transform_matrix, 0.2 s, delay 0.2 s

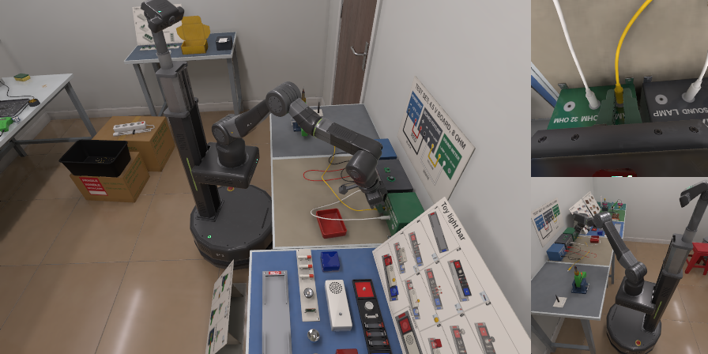R 750 -344 849, 43 10 -90, -23 97 0, 10. Base. Camera 563 -1129 1699, -21 70 -68, 97 23 -6
matrix: -0.873 -0.231 0.430 0.750 -0.208 0.973 0.101 -0.344 -0.441 -0.001 -0.897 0.849; gripper: 0.010
base: 0.000 0.000 0.000

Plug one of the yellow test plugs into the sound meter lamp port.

matrix: -0.869 -0.229 0.439 0.761 -0.206 0.973 0.100 -0.342 -0.451 -0.004 -0.893 0.849; gripper: 0.000
